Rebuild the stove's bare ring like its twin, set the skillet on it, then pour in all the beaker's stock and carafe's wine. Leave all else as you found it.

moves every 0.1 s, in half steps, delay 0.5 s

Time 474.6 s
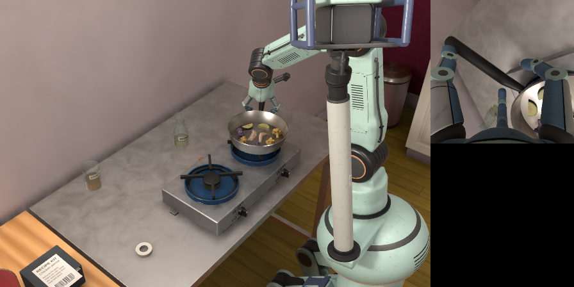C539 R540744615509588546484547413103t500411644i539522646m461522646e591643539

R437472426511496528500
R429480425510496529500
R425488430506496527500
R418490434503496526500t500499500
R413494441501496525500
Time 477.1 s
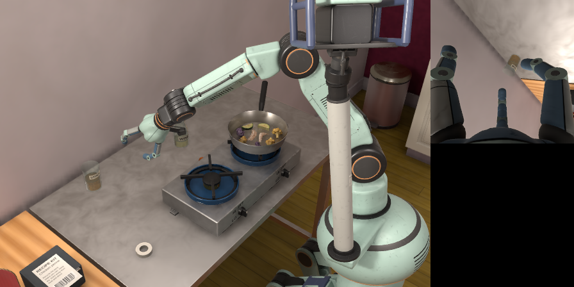C539 R436743557443576531468514406103t500411644i539523646m461522646e553658539

R468520493496498505500
R486510499
hold
hold
hold
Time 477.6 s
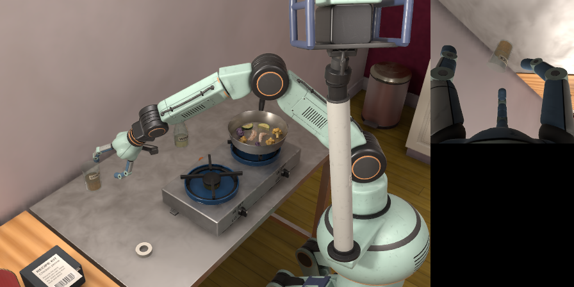C539 R414755550437575520472502404103t500411644i539523646m461522646e535673538

hold
R490506503
R476512507
R458520510
R445530513
R450538513
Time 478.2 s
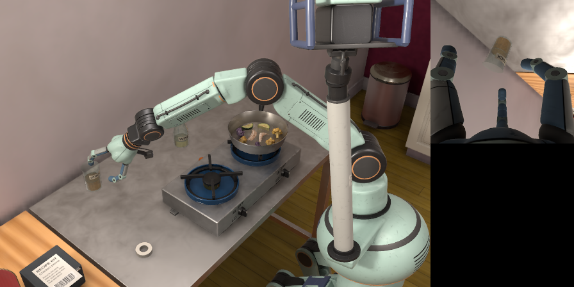C539 R411757549436574518473500404103t500411644i539523646m461522646e532677538

R460542511
R477544508
R490544506
R494538506
R496526505
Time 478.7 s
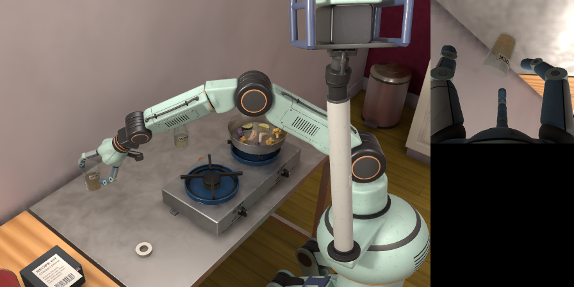C539 R402763552436575518473500404103t500411644i539523646m461522646e525686538

R499514503
R500504500
hold
hold
Rt500507501i491494500m509495500
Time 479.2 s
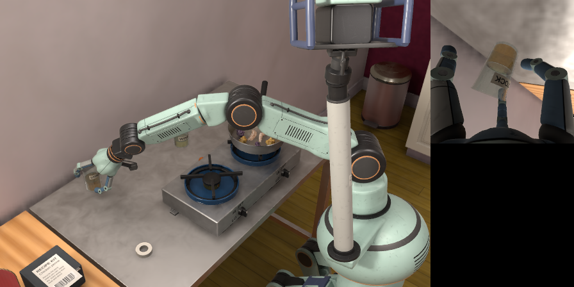C539 R397774554436575518473500404103t500411644i539523646m461522646e519698538

Rt500513505i493496502m507496502
Rt500524508i493496502m507496502
Rt500524506i492496501m508496501
Rt500521504i491495500m509495500
Rt500515501i490494499m510494499
Rt500513500i490494499m509494499
